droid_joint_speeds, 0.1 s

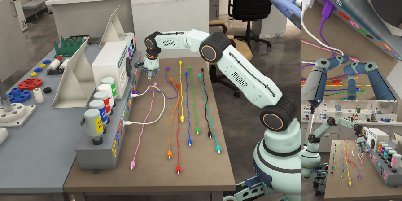R joints 59 33 59 3 57 51, 379 -602 98, 8 -41 -91, -32 -87 36, 15, tips 0 -17 145, -10 -5 127, -16 9 147. Torso joints 12. Base. Camera 725 904 767, -20 -86 -47, -96 27 -9

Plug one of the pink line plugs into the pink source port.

[-0.03, 0.08, -0.11, -0.24, 0.07, 0.82, 0.89, 0.000, -0.009, 0.007, 0.000, 0.000, 0.000, 0.000, 0.000, 0.000, 0.000, 0.000, 0.000, 0.00]
